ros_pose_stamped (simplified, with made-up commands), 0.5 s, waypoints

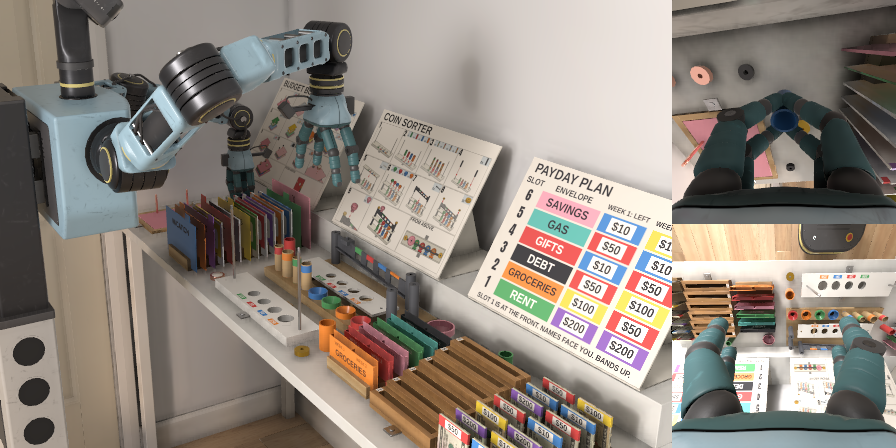R 385 -337 368, 0 0 -100, 0 100 0, 112, tips 19 -66 131, 19 66 131, -19 66 131, -19 -66 131. L 572 424 76, 1 0 -100, -12 -99 0, 0, tips 20 5 130, 19 -7 131, -19 -7 130, -19 8 131. Base. Camera -371 -1603 788, 49 80 -34, 85 -52 0
right_pose: {position: {x: 0.3855, y: -0.3368, z: 0.3683}, orientation: {x: 0.000, y: -1.000, z: 0.000, w: 0.001}}
right_gripper: {position: 0.1117}
right_thumb: {thumb_x: 0.0186, thumb_y: -0.0658, thumb_z: 0.1312}
right_index: {index_x: 0.0186, index_y: 0.0657, index_z: 0.1312}
right_middle: {middle_x: -0.0186, middle_y: 0.0657, middle_z: 0.1312}
right_ring: {ring_x: -0.0186, ring_y: -0.0657, ring_z: 0.1312}
left_pose: {position: {x: 0.5720, y: 0.4239, z: 0.0756}, orientation: {x: 0.998, y: -0.062, z: 0.003, w: 0.002}}
left_gripper: {position: 0.0000}
left_thumb: {thumb_x: 0.0197, thumb_y: 0.0046, thumb_z: 0.1300}
left_index: {index_x: 0.0186, index_y: -0.0074, index_z: 0.1307}
left_middle: {middle_x: -0.0186, middle_y: -0.0072, middle_z: 0.1305}
left_ring: {ring_x: -0.0186, ring_y: 0.0081, ring_z: 0.1306}
base: {forward: 0.0000, left: 0.0000, turn_left: 0.000}

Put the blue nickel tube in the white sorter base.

right_pose: {position: {x: 0.3851, y: -0.3371, z: 0.3684}, orientation: {x: 0.000, y: -1.000, z: -0.001, w: 0.001}}
left_pose: {position: {x: 0.5712, y: 0.4241, z: 0.1979}, orientation: {x: 0.998, y: -0.063, z: 0.003, w: 0.002}}
left_thumb: {thumb_x: 0.0187, thumb_y: -0.0044, thumb_z: 0.1250}
left_index: {index_x: 0.0186, index_y: 0.0087, index_z: 0.1227}
left_middle: {middle_x: -0.0186, middle_y: 0.0078, middle_z: 0.1224}
left_ring: {ring_x: -0.0186, ring_y: -0.0070, ring_z: 0.1226}
base: {forward: -0.0001, left: 0.0001, turn_left: 0.000}
